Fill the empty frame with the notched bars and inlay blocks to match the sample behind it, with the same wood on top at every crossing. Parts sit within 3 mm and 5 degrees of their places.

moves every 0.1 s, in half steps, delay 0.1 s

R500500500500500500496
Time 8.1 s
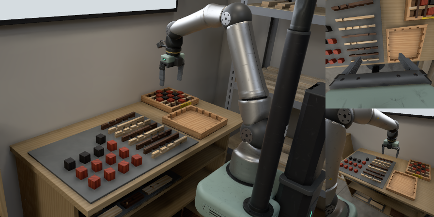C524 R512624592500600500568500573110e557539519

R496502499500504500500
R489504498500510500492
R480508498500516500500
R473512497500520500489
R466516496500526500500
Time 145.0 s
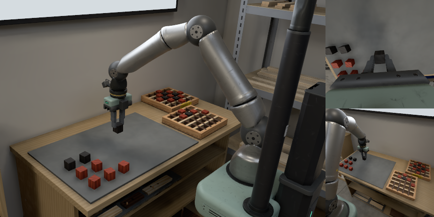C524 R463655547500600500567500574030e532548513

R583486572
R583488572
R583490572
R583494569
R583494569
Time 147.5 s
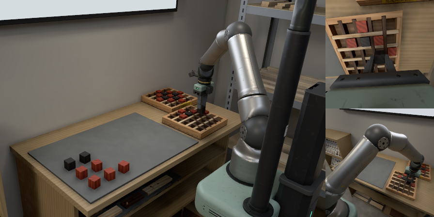C524 R555666625500600500567500575030e569558550

hold
hold
R499506501
R499514501
R499516501
R500514500
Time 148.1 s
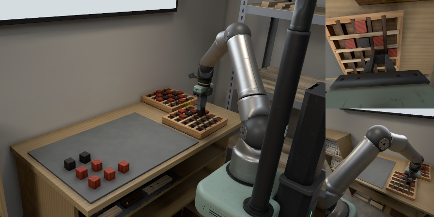C524 R555669625500600500567500575030e569560551

R500514500
R500514500
R500516500
R500518500
R500518500
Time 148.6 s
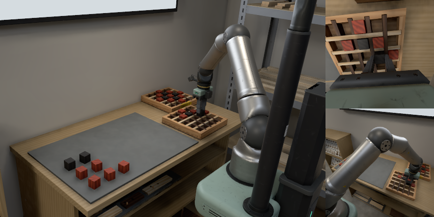C524 R555673625500600500567500575030e568562553

R500516500
R500512500
R500506500
hold
hold
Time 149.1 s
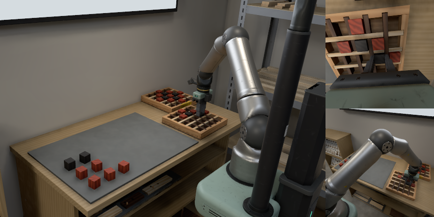C524 R555676625500600500567500575030e568563554

R500500500500500500510
R500500500500500500504
R500490500
R500474500
R493458490500498500500
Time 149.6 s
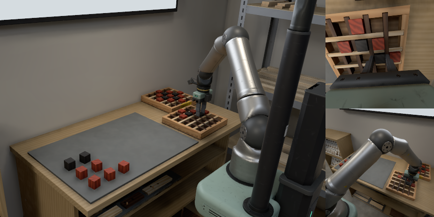C524 R555676625500600500567500575034e568562554

R481450474
R467448453500498500503
R453454432
R443464420500498500500
R442470416
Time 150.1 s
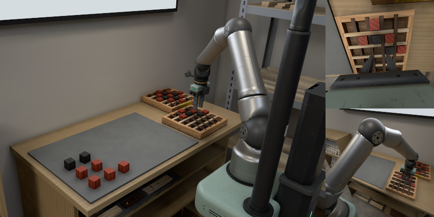C524 R546662613500600501565499576037e565549539

R440476415497498500503
R440482415
R439486413500498500500
R439486413500496500500
R439488413500496500504
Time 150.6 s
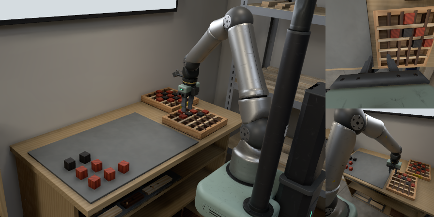C524 R530656589500600501564499577040e561540524

R439492413
R437494412497498500500
R439494413
R439496413500498500504
R437496412500498500500
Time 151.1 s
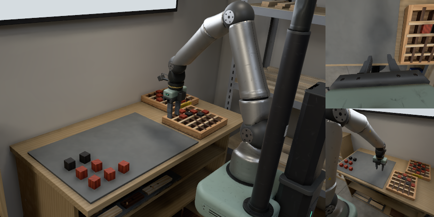C524 R513654565500600500562500578048e557536512

R437498412499498501500
R439500413499496501500
R439502413
R437504412499498499500
R438506410500498500500
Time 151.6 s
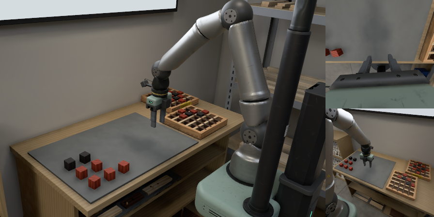C524 R495654541500600500560500580048e552535504

R439508413500498500500
R439508413
R439512413499498501500
R443514417499496501500
R446518426e460516493
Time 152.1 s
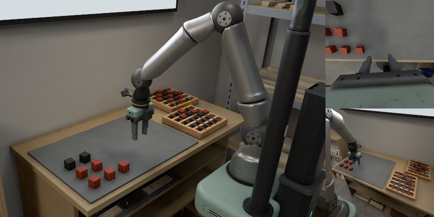C524 R480656519500600500559500581048e545537500

R454524438500498500500e460518496
R464532450
R476536467
R491536486
R499530499
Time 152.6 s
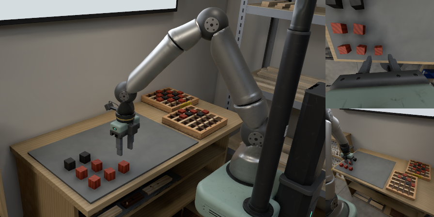C524 R469664503501600500557500582048e534542498

R501522501
R500512500
hold
hold
hold
R500514500
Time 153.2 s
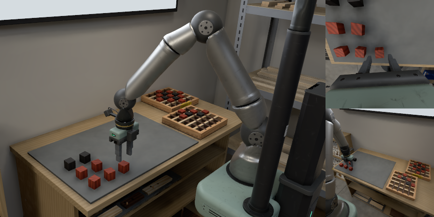C524 R469669503500600500558500582048e531544499

R500528500
R499532499
R500528500
R500522500
R500514500
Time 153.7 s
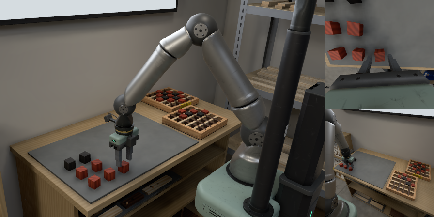C524 R469675503500600500557500582048e527547500

R500508500
hold
hold
R500498500500500500460
R500498500500500500460
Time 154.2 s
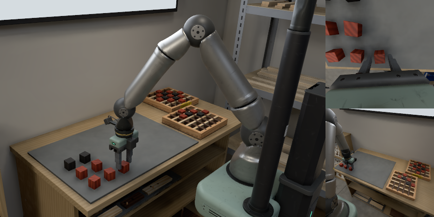C524 R469677503500600500557500582048e525548500

R500500500500500500460
R500500500500500500490
R500500500500500500490
R500500500500500500490
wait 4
R500482500
R501462501
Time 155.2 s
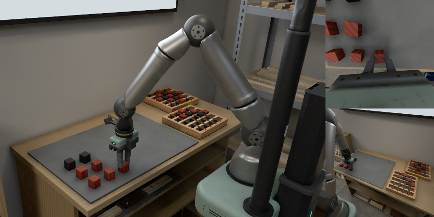C524 R469677503500600500557500582030e526548500

R506442505
R510430515500502500500
R529434543
R548448569500502500500
R557464583
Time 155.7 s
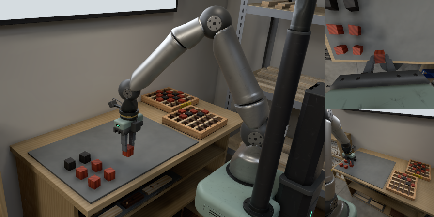C524 R475659512500600500559500581030e540539500

R561472587500502500500
R562478590500504500500
R563484591
R563488591501502499500
R563488591501502499500
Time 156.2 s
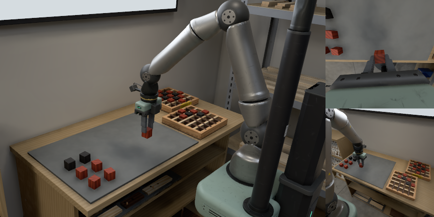C524 R492654537499600500560500580030e552535504

R563492591
R563494591500504500500
R563494591
R563496591
R563500591501502499500
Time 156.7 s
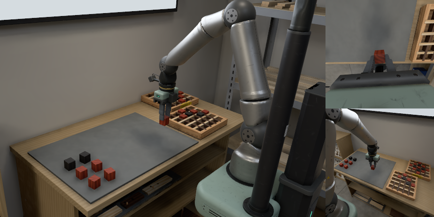C524 R508652559499600500562501579030e557535509

R563500591501504499500
R564502589
R564504589500502500500
R563504591500504500500
R563506591
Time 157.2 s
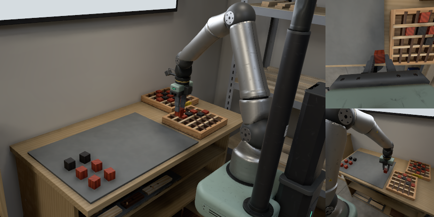C524 R527652587500600500564500577030e561540523

R563512591
R562514590500502500500
R558516584
R554520574501502499500
R542528561503502500500
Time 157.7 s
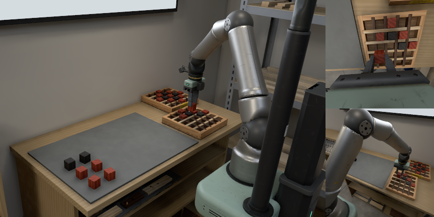C524 R542656608500600499565501576030e564546535

R530536547501502501500
R518538525
R506538508
R499528499
R499518499
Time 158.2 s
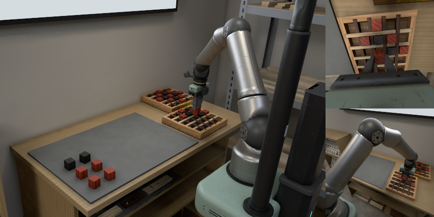C524 R548666616500600500566500575030e566554545

hold
hold
hold
R500508500
R500516500500502500500
R500516500
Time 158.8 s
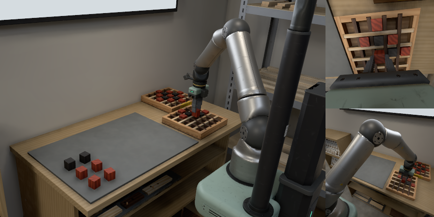C524 R548668616500600500566500575030e565555546

R500514500
R500514500
R500514500
R500516500
R500518500
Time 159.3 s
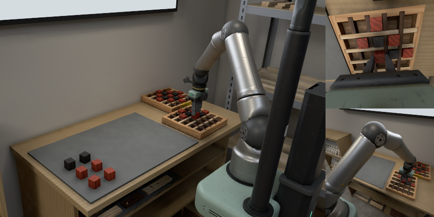C524 R548673616500600500567500574030e565557548

R500518500
R500516500
R500512500
hold
R500502500
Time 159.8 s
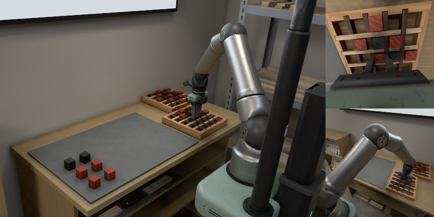C524 R548676616500600500567500574030e564559549

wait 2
R500502500500500500510
R500502500500500500504
R499490501
R499472501
R490456490
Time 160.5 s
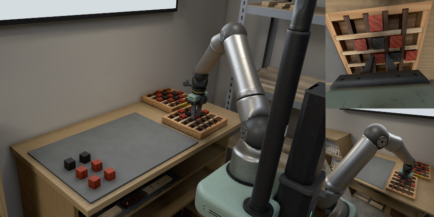C524 R548675616500600500567500574034e565558548

R474448476500498500500
R453448459500498500503
R434456445500498500500
R422464434
R418472430499498499500
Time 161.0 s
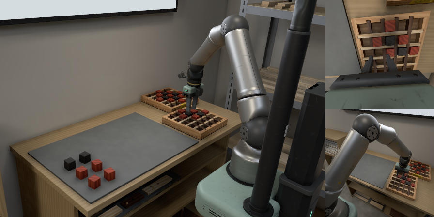C524 R538663608499600500566500575037e562550539

R418478430499496499503
R417482431
R418484430500498500500
R417486428500498500500
R417488428500498500504
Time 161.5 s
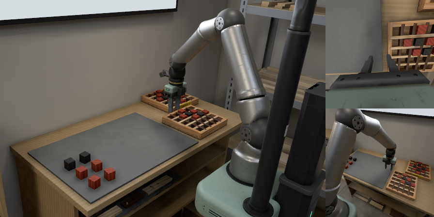C524 R513656587500600500564500577040e553543525

R417492428500498500500
R415494430499496501500
R415494430e474502481
R417496428500498500504e472504483
R415498427500498500500e467506480
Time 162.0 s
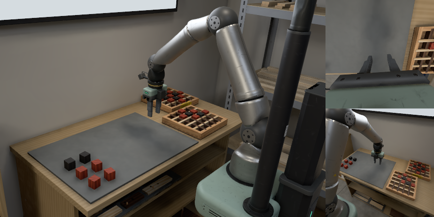C524 R490654567500600500562500578048e545543518

R415500427500498500500
R415500430500498500500
R417502428500496500500
R417502428
R417504428499498501500
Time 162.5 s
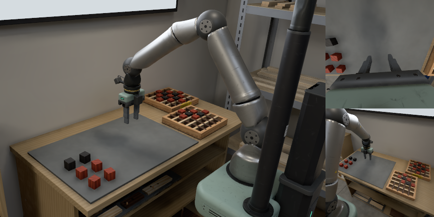C524 R467654547500600500560499580048e533547512

R417506428499498501500
R417510428
R415512430500498500500
R421514432500496500500
R427518438
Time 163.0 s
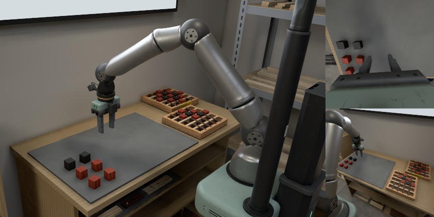C524 R443657528501600500559500581048e519556506

R436524446
R447532457
R466536472
R487538488500498503500
R499532499
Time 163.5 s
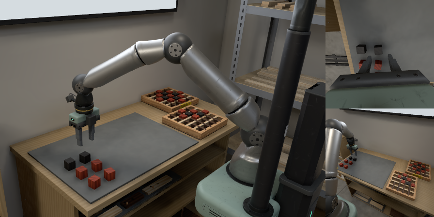C524 R430664516501600500558500581048e509564503

R500522500500500500500
R500512500
hold
hold
hold
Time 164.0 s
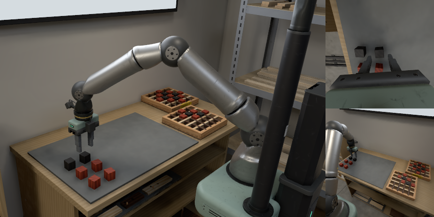C524 R430669516500600500558500582048e508566503

R497514500
R496528502
R497532500
R500528500
R500522500
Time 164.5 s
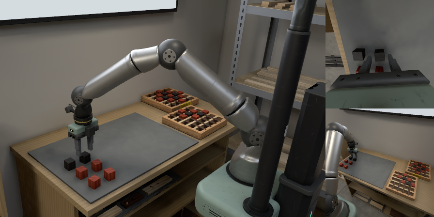C524 R429675516500600500558500582048e506569504

R500516500
R500506500
hold
R500500500500500500460
R500500500500500500460
R500500500500500500460
